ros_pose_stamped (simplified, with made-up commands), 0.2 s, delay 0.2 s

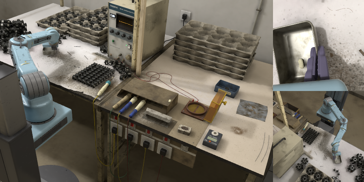R 684 468 25, 47 36 -81, 61 -79 0, 2. Camera -741 -957 1023, 73 38 -57, 50 -87 6
pose: {position: {x: 0.6841, y: 0.4678, z: 0.0250}, orientation: {x: -0.899, y: -0.308, z: -0.295, w: 0.100}}
gripper: {position: 0.0018}

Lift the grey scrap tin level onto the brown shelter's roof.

pose: {position: {x: 0.6842, y: 0.4684, z: 0.0672}, orientation: {x: -0.899, y: -0.307, z: -0.295, w: 0.101}}
gripper: {position: 0.0000}
